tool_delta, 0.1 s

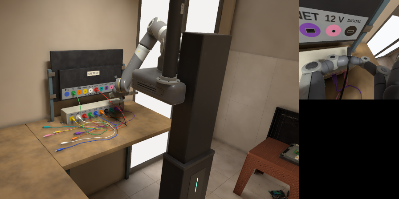R -179 534 1601, -17 50 85, 90 -27 34, 3, tips 0 -14 159, 30 124 157, 0 12 162, -30 124 157. Base. Camera 675, 3 33 94, 100 -8 0

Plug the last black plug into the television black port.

R505504495503504483497t500523483i500502498m500465472r500500500 B500500500
